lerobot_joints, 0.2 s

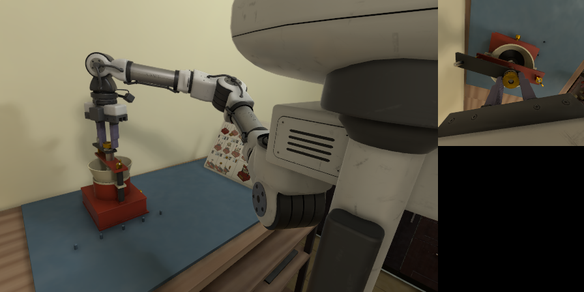R joints 34 115 -85 84 -66 97 116, 772 108 1143, 0 0 -100, -89 -45 0, 32. Torso joints 678. Base. Camera 95 355 1362, 64 -71 -30, -73 -68 7
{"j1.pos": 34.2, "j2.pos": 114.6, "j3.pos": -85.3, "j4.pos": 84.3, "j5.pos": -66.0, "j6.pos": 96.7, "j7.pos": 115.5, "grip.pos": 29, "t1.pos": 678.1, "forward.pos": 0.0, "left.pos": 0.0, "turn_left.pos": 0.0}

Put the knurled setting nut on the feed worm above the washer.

{"j1.pos": 33.9, "j2.pos": 114.8, "j3.pos": -85.7, "j4.pos": 84.2, "j5.pos": -65.8, "j6.pos": 96.5, "j7.pos": 144.5, "grip.pos": 0, "t1.pos": 677.9, "forward.pos": 0.0, "left.pos": 0.0, "turn_left.pos": 0.0}
